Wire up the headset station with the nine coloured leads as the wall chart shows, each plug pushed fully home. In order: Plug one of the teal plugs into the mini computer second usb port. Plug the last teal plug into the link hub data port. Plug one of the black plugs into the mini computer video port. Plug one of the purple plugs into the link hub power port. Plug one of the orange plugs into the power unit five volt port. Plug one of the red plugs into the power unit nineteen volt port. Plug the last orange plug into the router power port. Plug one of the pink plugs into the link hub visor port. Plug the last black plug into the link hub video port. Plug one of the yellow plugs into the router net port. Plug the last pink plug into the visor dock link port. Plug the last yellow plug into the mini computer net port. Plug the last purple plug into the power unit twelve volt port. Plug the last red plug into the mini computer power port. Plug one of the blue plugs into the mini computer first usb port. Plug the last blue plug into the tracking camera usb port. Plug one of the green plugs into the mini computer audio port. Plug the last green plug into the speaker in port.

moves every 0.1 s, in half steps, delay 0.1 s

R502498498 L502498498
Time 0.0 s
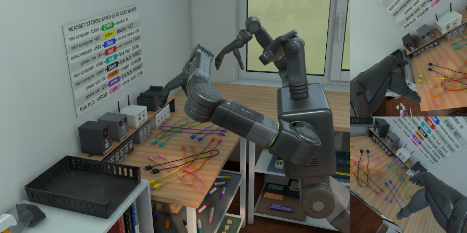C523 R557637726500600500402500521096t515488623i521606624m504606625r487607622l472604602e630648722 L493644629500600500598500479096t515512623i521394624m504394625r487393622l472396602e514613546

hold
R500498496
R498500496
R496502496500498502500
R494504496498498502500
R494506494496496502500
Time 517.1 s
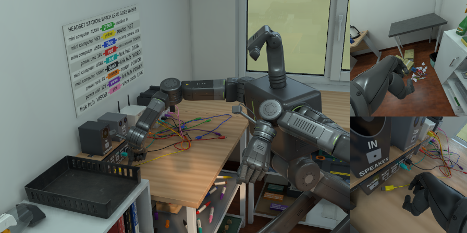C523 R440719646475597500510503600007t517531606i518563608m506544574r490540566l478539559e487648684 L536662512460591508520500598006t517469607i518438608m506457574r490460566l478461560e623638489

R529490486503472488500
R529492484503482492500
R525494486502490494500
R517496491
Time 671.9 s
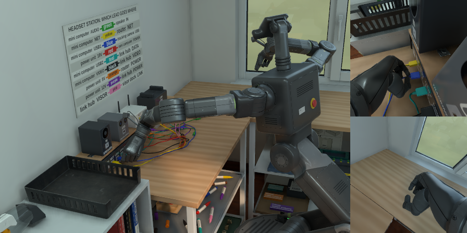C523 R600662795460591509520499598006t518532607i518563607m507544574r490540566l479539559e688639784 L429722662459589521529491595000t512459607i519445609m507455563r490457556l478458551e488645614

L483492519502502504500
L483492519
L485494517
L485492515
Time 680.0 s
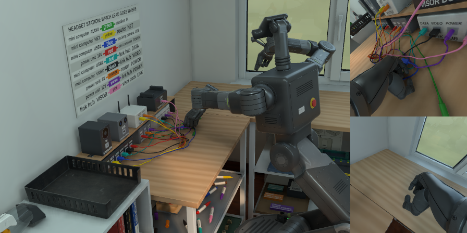C523 R600662795460591508520500598006t518532607i518563607m507544574r490540566l479539559e687640785 L508730764488598513577500564007t517469606i518438608m506456575r490460566l478460559e520666699

hold
Lt500495500i501505500
hold
hold
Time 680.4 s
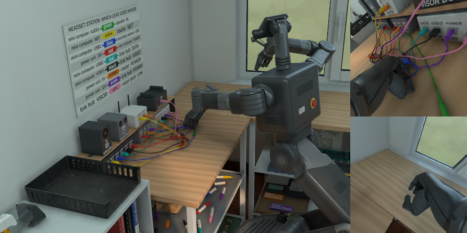C523 R600663795460591508520500598006t518532607i518563607m507544574r490540566l479539559e687640785 L508730764488598513577500564002t518466606i519441608m506456575r490460566l478460559e520666699

Li500505500
hold
Lt500499501i500504501
Lt500498501i501504501
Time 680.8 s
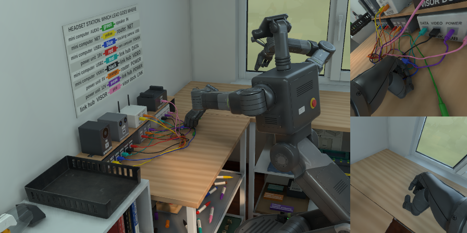C523 R600663795460591508520500598006t518532607i518563607m507544574r490540566l479539559e687640785 L508730764488598513577500564000t518464606i519445607m506456575r490460566l478460559e520666699

Lt500498501i501504500
Lt499497501i500504500
Lt499497500i500504499m500500499
Li500504499
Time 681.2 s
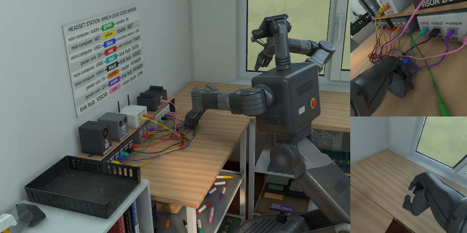C523 R600663795460591508520500598006t518532607i518563607m507544574r490540566l479539559e687640785 L508730764488598513577500564000t518462606i519448608m506456574r490460566l478460559e520666699

Lt500500499i500502499
Lt500496498i501505497m500500498r500499498l501500499
Lt501492496i502508495m500500497r500500497l501500497
Lt501490495i502509494m500500497
Li502509495m500500497r500500497
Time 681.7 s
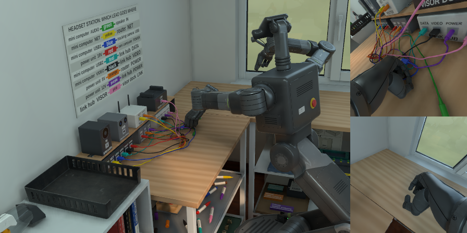C523 R600663795460591508520500598006t518532607i518563607m507544574r490540566l479539559e687640785 L508730764488598513577500564000t518462606i519449607m507456572r490460564l479460557e520666699

Lm500500497r500500497l500500498
Lm500500497l500500498
Lm500500497r500500497l500500498
Lm500500497r500500497l500499498
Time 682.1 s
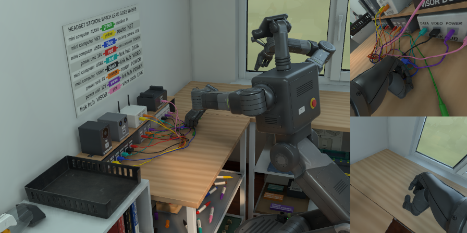C523 R600662795460591508520500598006t518532607i518563607m507544574r490540566l479539559e687640785 L508730764488598513577501564000t518462606i519449607m507456568r491460561l479460555e520666699

L502500498m500500497l500499498
L504496496m500500497r500499497l500499498
L517494489m500500497l500499498
L530494480m500499498
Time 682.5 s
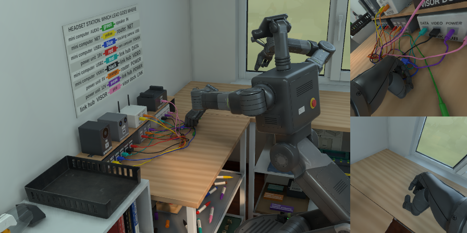C523 R600663795460591508520500598006t518532607i518563607m507544574r490540566l479539559e687640785 L509730763489598513577500564000t518462606i519449608m507456564r491459557l479459552e520666698

L536496475t501492496i502508495r499499499l500499499
L536496473t500495498i501505497m500499499
L536498475r499498499
L538498475
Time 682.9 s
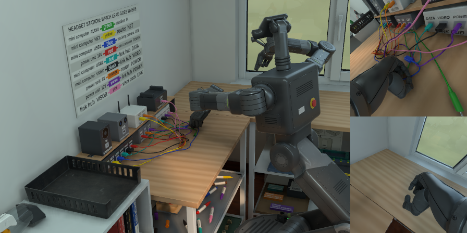C523 R600662795460591508520500598006t518532607i518563607m507544574r490540566l479539559e687640785 L515730759489598513577500564000t518462606i519449608m507455563r490459557l478458551e518666697

L536498477m500500501
L534498476
L521498484
hold
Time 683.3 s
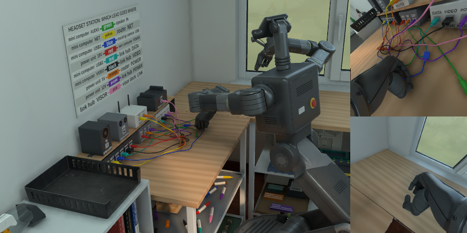C523 R600662795460591508520500598006t518532607i518563607m507544574r490540566l479539559e687640785 L522730755488598513577500564000t518462606i519449608m507455563r490457556l478458551e517668696

hold
hold
L519498489500496500500
L534498478500490500500
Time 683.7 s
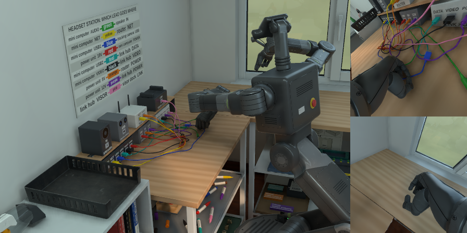C523 R600663795460591508520500598006t518532607i518563607m507544574r490540566l479539559e687640785 L523730755488598513576500565000t518462606i519449608m507455563r490457556l478458551e517668696

L546500471500488500500e510506505
L542498471500488500500e508494507
L542498471500488500500e507484511
L542498471500488500500e507484511
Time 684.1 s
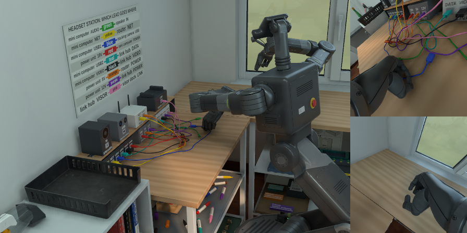C523 R600662795460591508520500598006t518532607i518563607m507544574r490540566l479539559e687640785 L532730749487598512570500571000t518462606i519449608m507455563r490457556l478458551e518667697

L542498471500488498500e509486511
L542498473498488498500e511488511
L542498473498488500500e513490511
L540500475500488500500e513496511
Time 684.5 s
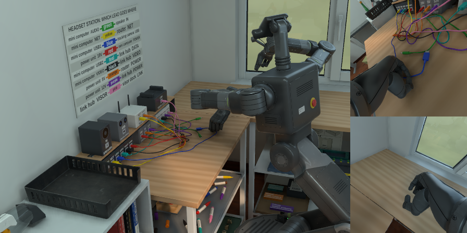C523 R600663795460591508520500598006t518532607i518563607m507544574r490540566l479539559e687640785 L541730744487599511564500576000t518462606i519449608m507455563r490457556l478458551e520665699

L525496482e508496507
L511498491
hold
hold
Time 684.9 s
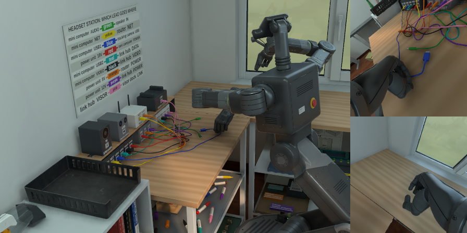C523 R600663795460591508520500598006t518532607i518563607m507544574r490540566l479539559e687639785 L544730742486598511562500579000t518462606i519449608m507455563r490457556l478458551e521665699

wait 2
Lt500496498i501504497r500500501l500501501
Lt500499499i500500498m500501503r500501502
Lt500504499i499493499m500501505r500502506l501503503
Lt500507501i499488500m499500506r500503506l501502505
Lt500508501i499488500m499500504r500501507
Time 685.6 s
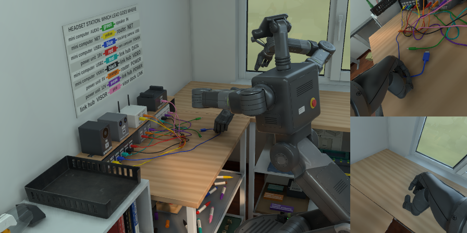C523 R600663795460591508520500598006t518532607i518563607m507544574r490540566l479539559e687640785 L544730742486599511562500579000t518462606i519447607m507456566r490459558l478459552e521665699

Lt500505501i499493501
Lt500502500m500500502r500500502l500500502
Lm500501505r500500502
L500494498i500501500m500500502r500500501l500500502
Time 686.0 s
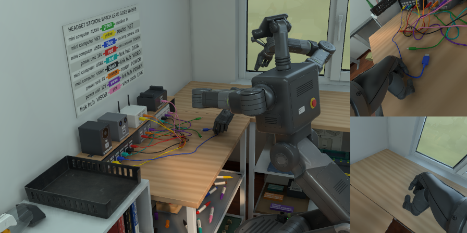C523 R600663795460591508520500598006t518532607i518563607m507544574r490540566l479539559e687640785 L544730742486599511562500579009t518470607i518436608m506456571r490460565l478461557e521665699

L500480498m500500502e500482504
L498464498500498500500t500499499m500500501e498468506
L494460504500490500500t500499500l501500501e499464508
L487468507500480500500e503470508
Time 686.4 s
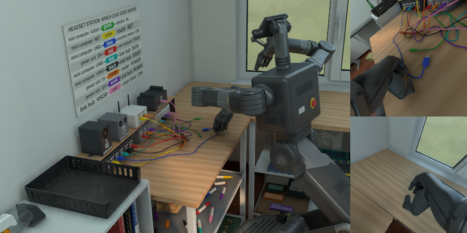C523 R600663795460591508520500598006t518532607i518563607m507544574r490540566l479539559e687640785 L544726742486599510561500579008t518470606i518437608m506457573r490460566l478461559e520660700

L487476509500470500500e507478509
L487478507500462500500e509482509
L490482505500460500500e509488509
L488484505500460500500e510488507
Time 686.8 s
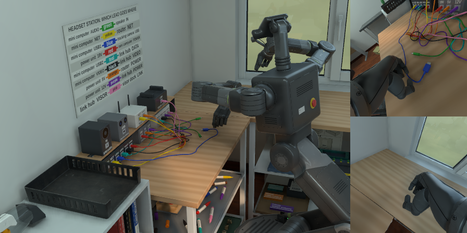C523 R600663795460591508520500598006t518532607i518563607m507544574r490540566l479539559e687640785 L541721744485599507543500590007t518469606i518437608m506457574r490460566l479461559e521656702

L488488505500460500500e510492507
L488488505500458500500e508494505
L485490507502458500500e506498504
L483490507502460500500e506498504
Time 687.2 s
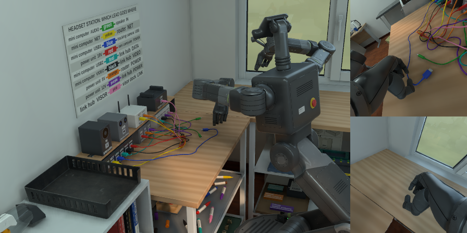C523 R600663795460591508520500598006t518532607i518563607m507544574r490540566l479539559e687640785 L539719745483599502516501599007t518469606i518437608m506457574r490460566l479461559e523655702

L483492507500464500500e508498505
L484494505500470500500
L481494507500478500500
L479494506502486500500
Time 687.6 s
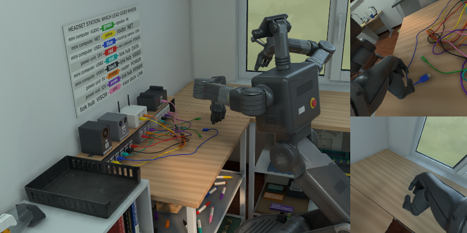C523 R600663795460591508520500598006t518532607i518563607m507544574r490540566l479539559e687640785 L535718747483599498492500600007t518469606i518437608m506457574r490460566l479461559e523655703

L488496503
L494496500
L500496498500500500500
hold
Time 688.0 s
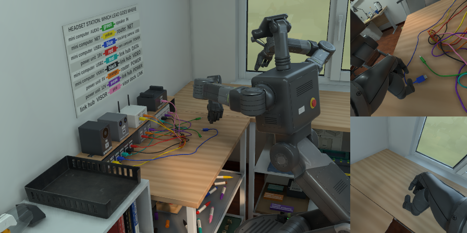C523 R600663795460591508520500598006t518532607i518563607m507544574r490540566l479539559e687640785 L533717748483599498488500599007t518469606i518437608m506457574r490460566l479461559e523654703

L500498498
hold
hold
L500506498
L498518500
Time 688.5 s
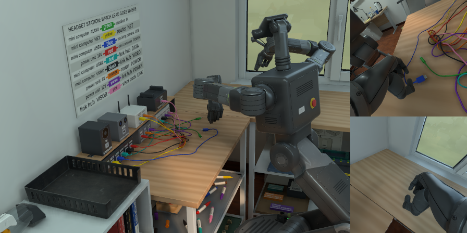C523 R600662795460591508520500598006t518532607i518563607m507544574r490540566l479539559e687640785 L533718748483599498488500599007t518469606i518437608m506457574r490460566l479461559e523655703

L500532504
L502538504
L502536504
L500530500e512528503
